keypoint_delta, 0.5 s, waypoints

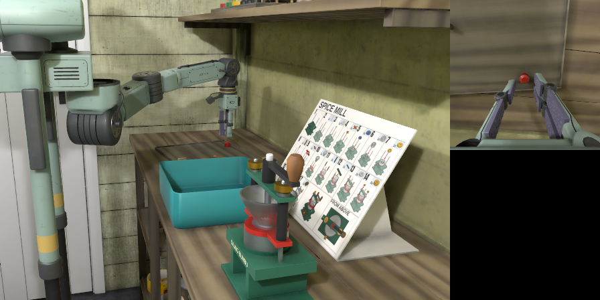R 13 380 1724, 0 100 0, -37 0 93, 35. Base. Camera 448, 0 25 97, 100 -1 0

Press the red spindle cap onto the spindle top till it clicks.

R502514500503500501497500499 B500500500
